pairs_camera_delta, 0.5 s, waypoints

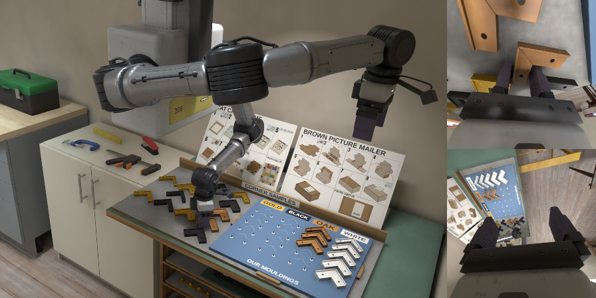R 316 -49 881, -7 90 43, -53 33 -78, 94. L -76 260 1478, -7 90 43, 22 44 -87, 36. Base. Camera 902, 7 -90 -43

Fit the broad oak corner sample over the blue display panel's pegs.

R: position x=+0 y=+0 z=+0 | L: position x=+0 y=+0 z=+0 rotation rx=+0.0 ry=+0.0 rz=+0.1 grip=-36
